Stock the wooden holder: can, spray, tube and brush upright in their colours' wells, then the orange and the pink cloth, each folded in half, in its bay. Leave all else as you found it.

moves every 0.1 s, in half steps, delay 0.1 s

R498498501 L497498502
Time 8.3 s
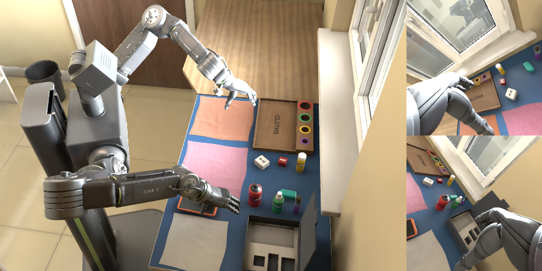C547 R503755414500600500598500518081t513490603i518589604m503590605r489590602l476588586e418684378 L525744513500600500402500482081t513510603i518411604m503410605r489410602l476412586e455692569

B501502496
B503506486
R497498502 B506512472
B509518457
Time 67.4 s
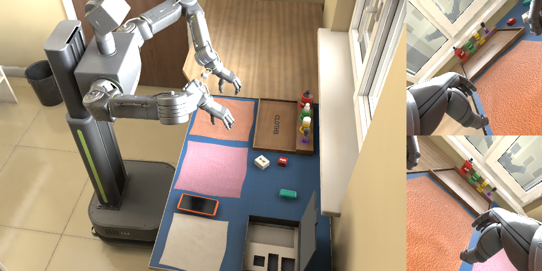C547 R509796543504600499598496480052t513507605i518571606m503572605r490572602l477574592e469718482 L519796592504600499402504520053t512494605i518428605m503429606r490428602l477427591e474727666

R501562502 L499562498
R500560500502500499500 L499560498
R500552500e511536509 L499552498
R497544500e509528509 L497542500
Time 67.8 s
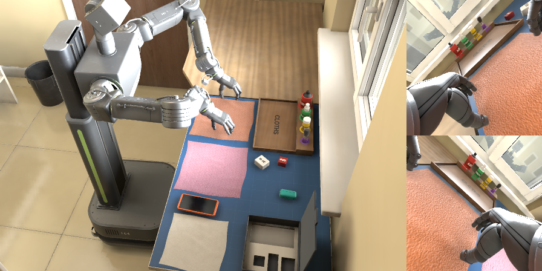C547 R510806543504600499598496480052t513507605i518571606m503572605r490572602l477574592e471724484 L519806592504600499402504520053t512494605i518428605m503429606r490428602l477427591e476732664

R497530500 L497528500
hold
L497506500
Lt501499500
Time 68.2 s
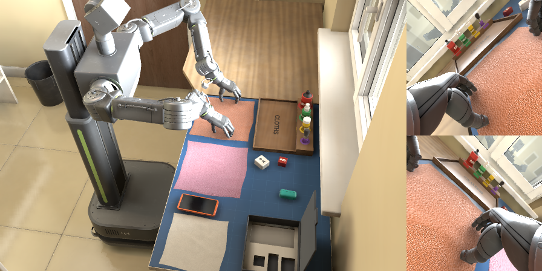C547 R509809543504600500598496480051t512508604i518571606m503572605r490572602l477574592e472726485 L519809592504600499402504520052t512493605i518428605m503429606r490428602l477427591e476734664

hold
Rt500498500
Rt500503500i500498500m500497500r500497500l500499500 Lt501497500i500503500m500503500r500502500l500504500
Rt500509500i500493500m500492500r500492500l500493500 Lt501492500i500509500m500509500r500508500l500510500
Rt500512500i500489500m500488500r500488500l500490500 Lt501488500i500512500m500512500r500512500l500513500
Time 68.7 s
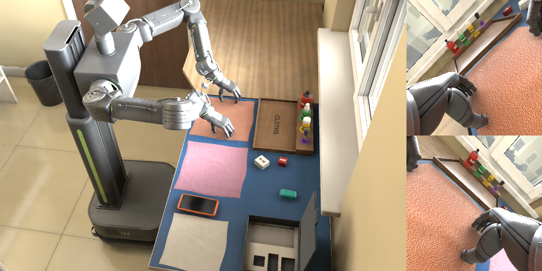C547 R509809543503600500598497480048t512509604i518569606m503569605r490569602l477571592e472726484 L519809592503600499402503520048t512493604i518432605m503432606r490431602l477432592e476734664

R500506497t500512501i500489500m500488500r500488500l500490499 Lt501488500i500512500m500513499r500512500l500513500
Rt500501500m500494500r500494500l500493499 Lt501498500i500503500m500503500r500507500l500504500
Rt501511499i500496499m500499499r500496500l500494500 Lt501484498i500505499m501502499r500505500l500502500
Rt501500500i500497500m500498500l500498500 Lt502471494i499510497m501504498r500504500l500501500
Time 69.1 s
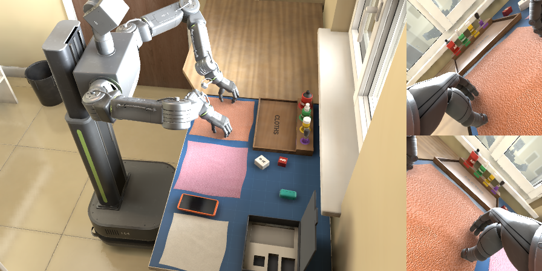C547 R509809543503600500598497480036t512509605i518558605m503558605r490558602l477560592e472726485 L519809592503600499402503520037t512491604i518442605m503441605r490442602l477442592e476734664

Rt501507499i500496499r500494500l500494500 Lt501499500i500501500m500502500l500502500
Rt502520497i500490498m500494499r500494500l500494500 Li500501501m500503501r500502500l500502500
R500506497t500508500i500498500m500496500r500498500l500498500 L502502499t501492499i500502500m500502500r500504500l500504500
Rt501515498i500497499m500497499r500497500l500497500 Lt502479494i500511497m500505498
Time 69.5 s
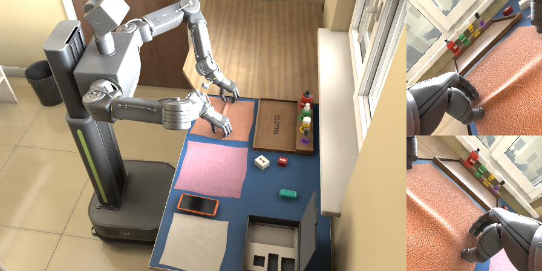C547 R509809543503600500598497480030t512510604i518551604m503554605r490553602l476554592e472726484 L519809592504600499402504520021t512480603i517446605m504445605r490446603l476444592e477734663

Rt500503500i500503501m500500501r500502500l500501500 Lt503470489i500515495m500508497r500504500l501504500
Rt501517498i500496499m500498499r500496500l501496500 Lt503474489i500512495m500508497r500504500l501504500
Rt500505500i500503501m500501500r500501500l501501500 Lt502485494i499510497m500506499r500504500l500504500
Rt501519498i500496499m500497499r500496500l500497500 Lt501489496i499509498r500504500l500504500
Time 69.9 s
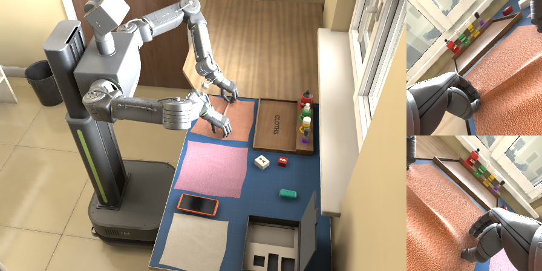C547 R509809543503600500598497480029t512510604i518551604m503553604r490551602l477553592e472726484 L519809592504600499402504520000t514464600i518452603m503452603r490451603l477450592e477735664

Rt501508500i500502501m500501501r500502500l500502500 Lt500495499i499507499m500502501r500503500l500503500
Rt502520497i500495498m500497499r500497500l500497500 Lt500497500i500506499r500504500l500504500
Rt501509499i500501500m500501500r500502500l500502500 Lt500500501i500505499
Rt502522496i500495498m500497499r500497500l500497500 Lt500501501i500504499m500502500r500503499l500503500
